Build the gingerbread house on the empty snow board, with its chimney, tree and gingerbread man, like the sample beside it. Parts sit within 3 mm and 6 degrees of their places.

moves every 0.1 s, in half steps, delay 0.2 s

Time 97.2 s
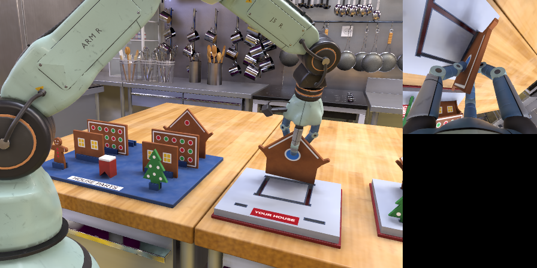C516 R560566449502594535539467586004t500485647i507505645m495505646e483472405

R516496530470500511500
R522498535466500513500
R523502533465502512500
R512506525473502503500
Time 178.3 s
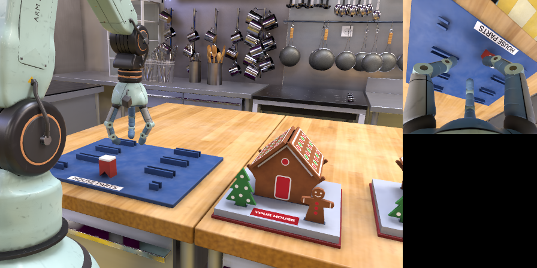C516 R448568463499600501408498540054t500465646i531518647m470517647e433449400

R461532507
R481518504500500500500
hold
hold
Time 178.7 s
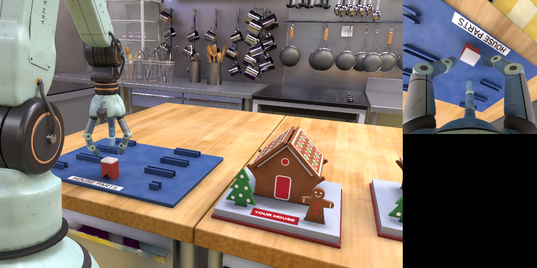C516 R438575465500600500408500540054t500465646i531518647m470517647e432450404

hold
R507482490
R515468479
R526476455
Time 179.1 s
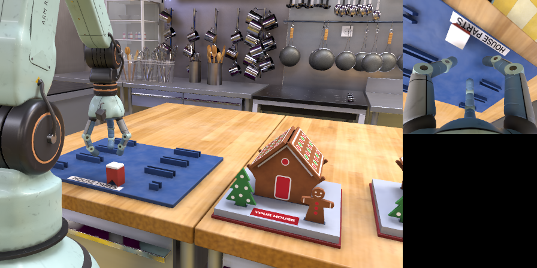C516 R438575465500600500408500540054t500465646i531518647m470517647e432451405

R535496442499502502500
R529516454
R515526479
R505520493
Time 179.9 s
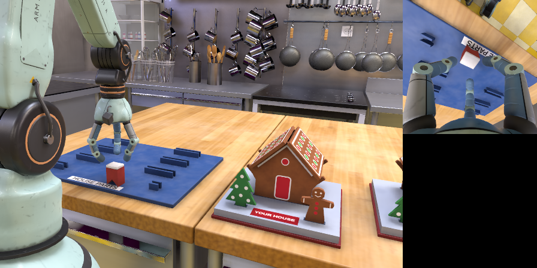C516 R445575454499600500409500541054t500465646i531518647m470517647e432448397

R503502492
hold
hold
hold
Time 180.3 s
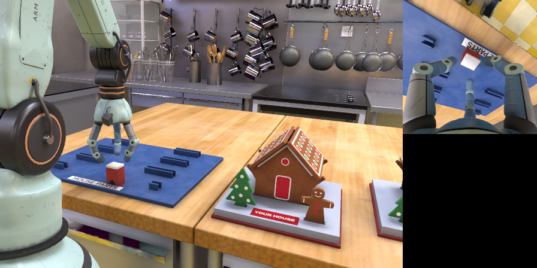C516 R446575453500600500409500541054t500465646i531518647m470517647e432448396

R502524501t500504500i497498500m503498500
R503544499t500503500i495497499m505497499
R502548501501500498500t500504500i496498500m504498500
R500540500t500504500i496498500m504498500
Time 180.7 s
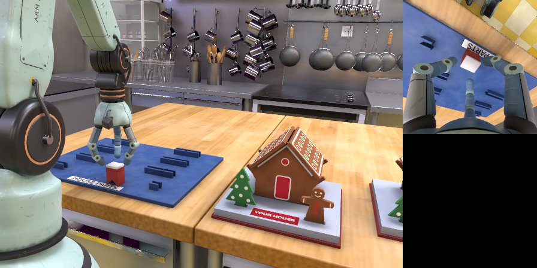C516 R446578453500600500409500541051t500467646i529517647m471517647e432449398

R498522499t500504500i496498500m504498500
Rt500504500i496498500m504498500
R500500500t500504500i496497500m504498500
Rt500504500i496498500m504498500
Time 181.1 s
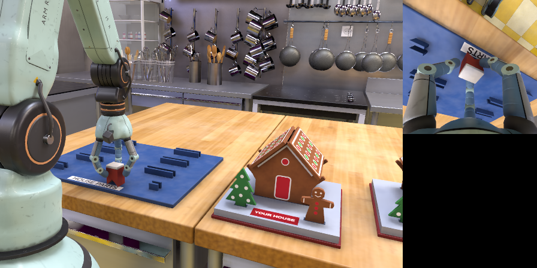C516 R446585453501600501409501541041t500471646i525514647m476514646e434451405

Rt500504500i496497500m504498500
Rt500504500i499500500m499500500
Rt500501500i498499499m501499499
Rt500503498i494497497m506497497
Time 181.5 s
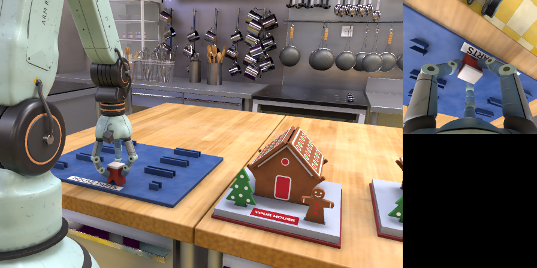C516 R446585453501600501409500541034t500476647i522512647m478513647e434451405

Rt500505497i489494495m512494495
Rt500507497i488494495m513493495
R500496500
R500474500m511495496
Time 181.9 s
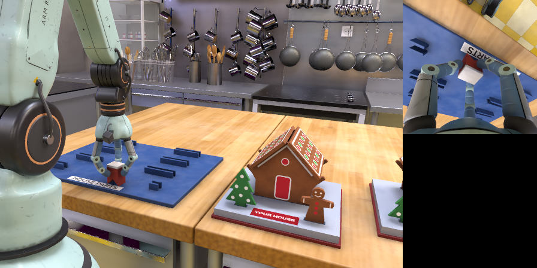C516 R446585453501600501409500541031t500477645i521511646m479512646e434451405

R504448501501498503500
R526432498
R552430495
R579436494
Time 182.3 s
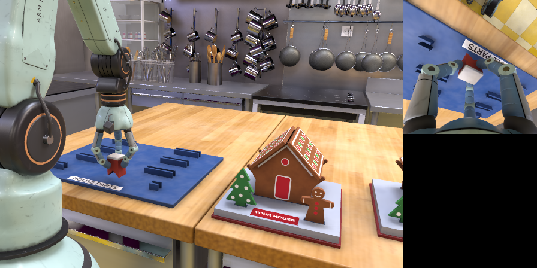C516 R447578453500600501409499541030t500477645i521511646m479511646e433449400

R595450493
R602458493
R602460493
R605460492
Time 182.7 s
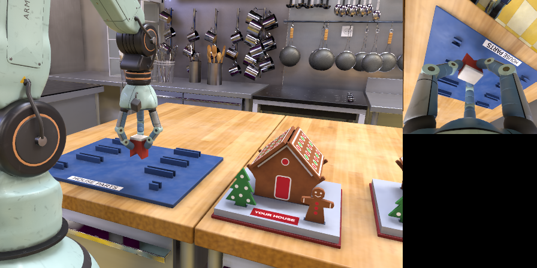C516 R467564451499600501409499541030t500477645i521511646m479511646e432447392

R608462492
R605462492
R605462492
R608462492
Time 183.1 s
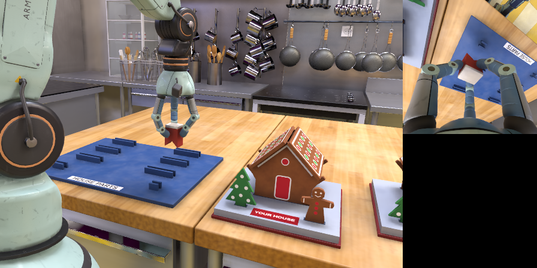C516 R489555449499600501409499541030t500477645i521511646m479511646e437449395

R608462492i488496496
R606462491498498499500
R605462492
R605462492501500498500
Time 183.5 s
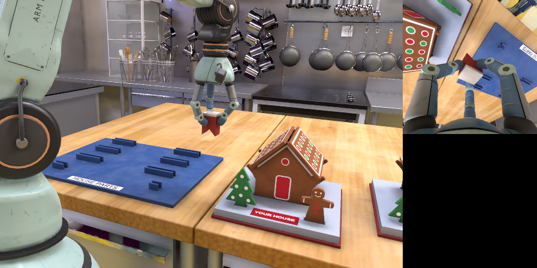C516 R512546447499600501408499540030t500477645i521511646m479511646e447452400

R605462492501500498500
R606466491m512496495
R608474492
R604488494
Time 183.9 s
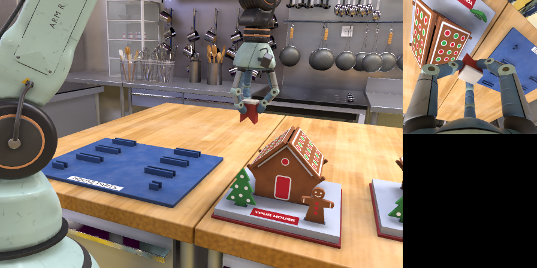C516 R535538445499600501408499540030t500477645i520511646m479511646e461458405

R594504494
R562518494
R529526496
R510520500
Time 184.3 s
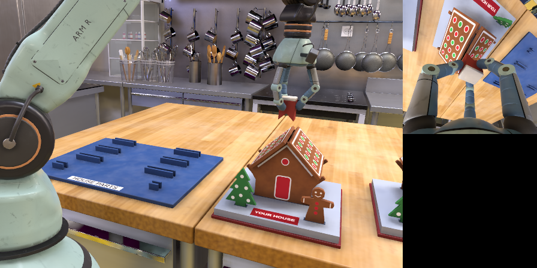C516 R555538443499600501408499540030t500477645i521511646m480512646e476467408

R502510501
R500504500
hold
hold
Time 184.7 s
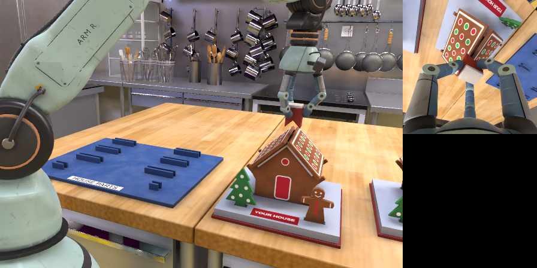C516 R556541443500600501408499540030t500477645i521511646m480512646e477468408

hold
R500516500497496501500
R500532500497494501500i487496495m512496495
R500532500
R498522499
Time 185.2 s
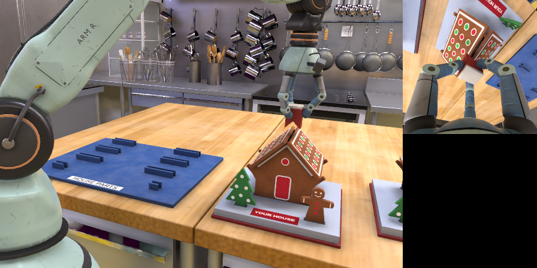C516 R556542443500600500408500539030t500477645i521511646m480512646e477469408

R498510499
hold
hold
Rt500503499i493498498m506498498
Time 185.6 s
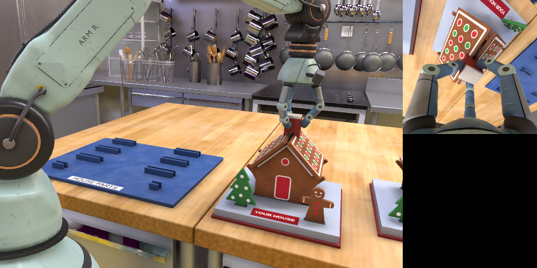C516 R556547443500600500407500537030t500478645i521512646m480512646e478469409

Rt500499500i499500500m501500500
R500500500t500498500i502501500m498501500
Rt500496500i504502500m497502500
Rt500494500i505503499m495503499
Rt500495501i505503500m496503500
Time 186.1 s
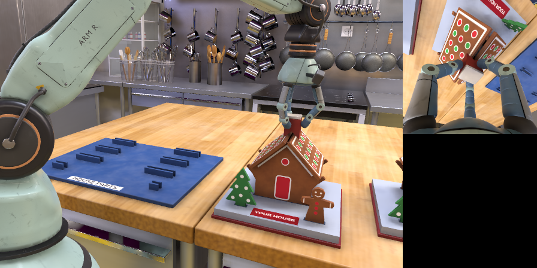C516 R556547443500600500407500537034t500476646i522512647m478513647e478469409

Rt500496501i503502500m497502500
hold
hold
Rt500499500
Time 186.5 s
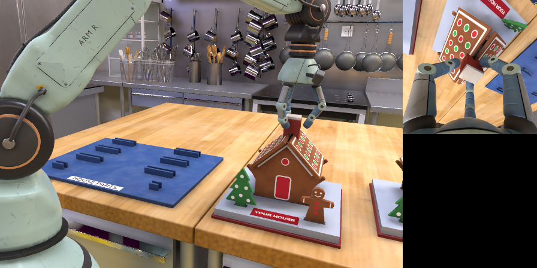C516 R556547443500600500407500537045t500469646i527515647m473516646e478469409

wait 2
R500478500t500496500i503502500m496502500
R498454499
R487436491i503502500
R473426479t500495500i505503500m495503500
R460424470t500495500
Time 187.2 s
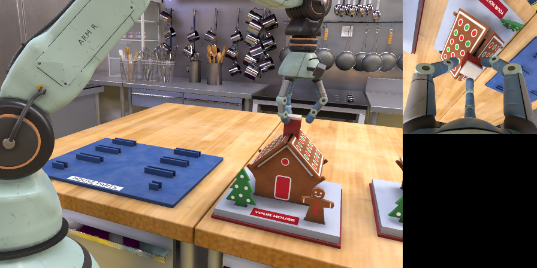C516 R556543443500600500407500537051t500466646i529516647m471517646e477468408

R453438465t500494500i505503500m495503500
R462454471499500502500t500494500i505503500m495503500
R475468480t500496500
R488486492
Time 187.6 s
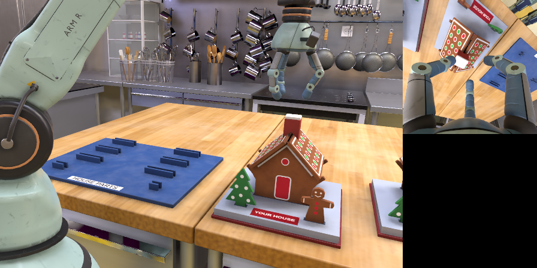C516 R547526436500600500407500537063t500460646i534519647m466520646e466459403

hold
hold
hold
hold
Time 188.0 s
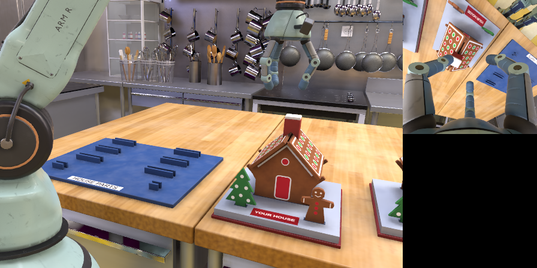C516 R544523434500600500407500537069t500457646i537521647m463521646e464458402

hold
hold
hold
hold
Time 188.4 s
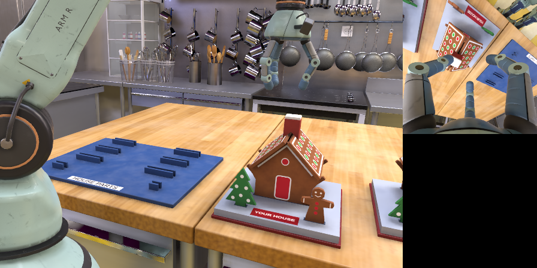C516 R544523434499600500407500537070t500457646i537521647m463522646e465458402

hold
hold
hold
hold
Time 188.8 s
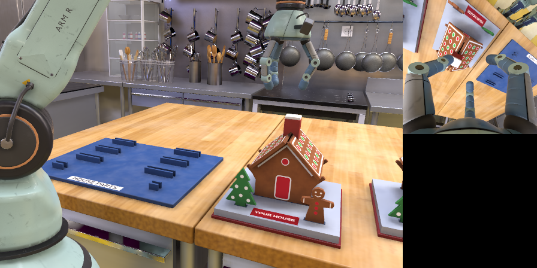C516 R544523434499600500407500537070t500457646i537521647m463522646e465458402

done
